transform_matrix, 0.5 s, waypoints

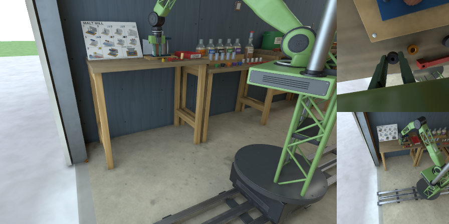R 890 171 834, 0 0 -100, -29 -96 0, 27. Base. Camera -192 1126 1018, 65 -65 -40, -70 -71 1
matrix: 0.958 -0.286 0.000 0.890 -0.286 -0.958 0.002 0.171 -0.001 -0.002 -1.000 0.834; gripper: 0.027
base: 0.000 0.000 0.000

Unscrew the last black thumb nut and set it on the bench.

matrix: 0.950 -0.312 0.000 0.890 -0.312 -0.950 0.002 0.171 -0.001 -0.002 -1.000 0.806; gripper: 0.000
